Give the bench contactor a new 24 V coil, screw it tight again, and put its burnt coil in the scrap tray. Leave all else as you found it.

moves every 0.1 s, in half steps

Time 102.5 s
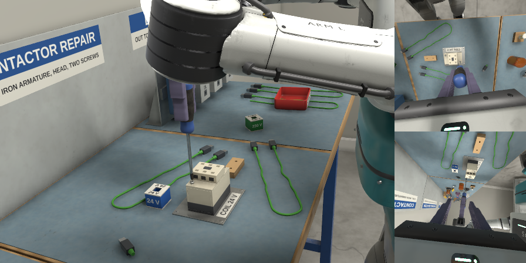C524 R507556472461542418590500457056e604533552 L492569425500600500466500406029e501519352

L500510500
L500504500500500500500
hold
hold
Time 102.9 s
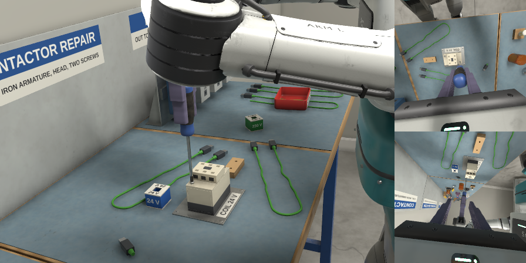C524 R507556472461542418590500457056e604533552 L492570425500600500464500407029e501519352

L500502500500452500500e503488497
L500502500500402500500
L499502498500386500500
L499502498500386500500
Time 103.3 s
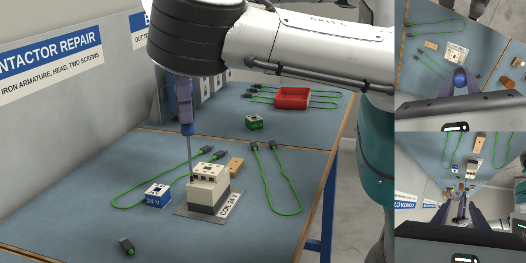C524 R507556472461542418590500457056e604533552 L492570425500600500520500402029e502517352

L502502499500384500500
L502502499500384500500e506482494
L502502499500386500500
L502502499500386500500
